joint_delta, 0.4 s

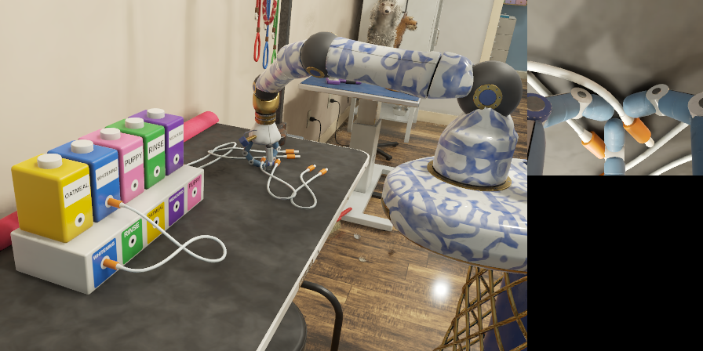R joints 27 83 -50 60 56 56 -1, 437 -477 0, -4 -10 -99, 29 -95 9, 12, tips 0 -10 132, 14 8 132, -14 7 133. Torso joints 584. Base. Camera 529 910 582, -6 -91 -40, -100 4 7

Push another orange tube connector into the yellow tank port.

R501504500496500499503497t500506500i501500500m500500500 B500500500
